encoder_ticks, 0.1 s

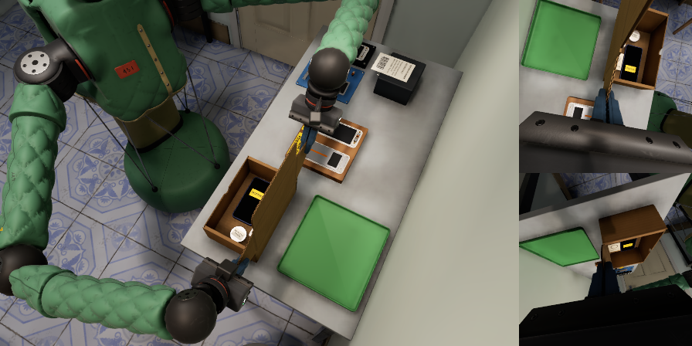R joints 82 40 -62 81 121 -93 -62, 858 -166 164, -23 65 -72, -94 -33 0, 2. L joints 96 49 -77 109 -77 79 -7, 748 135 180, 15 -41 -90, -94 -35 1, 2. Torso joints 457. Base. Camera 1064 -232 996, -37 26 -89, 66 75 -6
2984,2499,1343,2973,3420,987,1343,2,3143,2606,1173,3292,1174,2951,1963,2,457,0,0,2048

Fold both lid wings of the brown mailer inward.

2982,2503,1344,2980,3418,995,1353,0,3144,2606,1172,3295,1170,2949,1977,0,457,0,0,2048
